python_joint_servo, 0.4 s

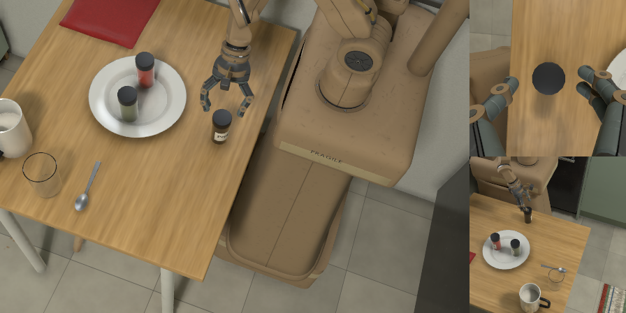R joints 92 35 130 46 37 -71, 149 -225 130, 44 6 -90, 13 -99 0, 59, tips 0 -37 122, 10 36 123, -10 36 123. Torso joints 466. Camera 808 -89 1204, -46 -6 -89, -32 94 10
arm.servo_j([1.605, 0.613, 2.275, 0.808, 0.638, -1.240])
arm.gripper.move(0.059)
arm.move_thumb(0.000, -0.037, 0.122)
arm.move_index(0.010, 0.036, 0.123)
arm.move_middle(-0.010, 0.036, 0.123)
torso.move(0.466)

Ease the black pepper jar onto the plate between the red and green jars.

arm.servo_j([1.599, 0.783, 2.238, 1.037, 0.554, -1.449])
arm.move_middle(-0.010, 0.037, 0.123)
